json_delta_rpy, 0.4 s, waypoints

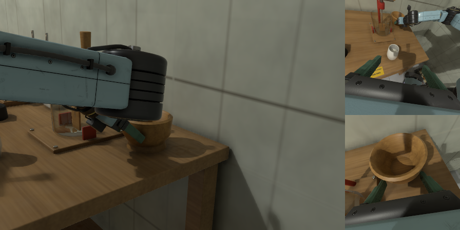R 564 -424 53, 51 -52 -69, -72 -70 0, 89. L 405 58 258, 13 -78 -61, -97 -24 10, 110. Camera -231 -554 354, 95 2 -30, 4 -100 5

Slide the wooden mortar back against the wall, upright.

{"right": {"position": {"x": 43.5, "y": -66.0, "z": 0.7}, "rotation": {"roll": -1.2, "pitch": -1.3, "yaw": -0.2}}, "left": {"position": {"x": 0.2, "y": -0.1, "z": -0.1}}}
